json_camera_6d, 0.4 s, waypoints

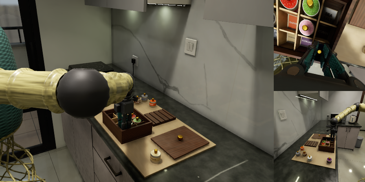R -60 172 1054, -3 92 39, 52 35 -78, 18. Base. Camera 656, 3 -92 -39
{"arm": {"position": [-0.060, 0.172, 1.054], "rotation": [0.856, -0.180, 0.485, 0.517, 0.348, -0.782], "gripper": 0.018}, "base": [0.000, 0.000, 0.000]}

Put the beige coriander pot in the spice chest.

{"arm": {"position": [-0.055, 0.151, 1.040], "rotation": [0.856, -0.180, 0.485, 0.517, 0.348, -0.782], "gripper": 0.018}, "base": [0.000, 0.000, 0.000]}
